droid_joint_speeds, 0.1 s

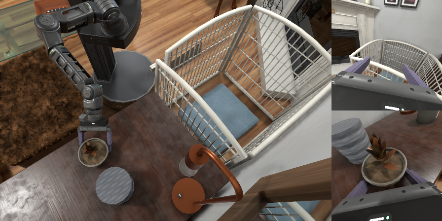R joints -43 -62 -91 98 53 -45 71, 147 -864 20, 11 -74 -66, -99 -15 0, 107. L joints -8 -12 -25 142 105 27 28, 522 209 219, 85 -40 -33, -44 -89 -6, 110. Torso joints 537. Camera 440 -1070 928, -1 44 -90, 99 13 6

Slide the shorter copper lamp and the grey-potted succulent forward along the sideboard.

[-0.14, -0.05, -0.09, -0.44, 0.09, 0.10, -0.19, 0.23, 0.00, 0.00, 0.00, 0.00, 0.00, 0.00, 0.00, 0.00, 0.000]
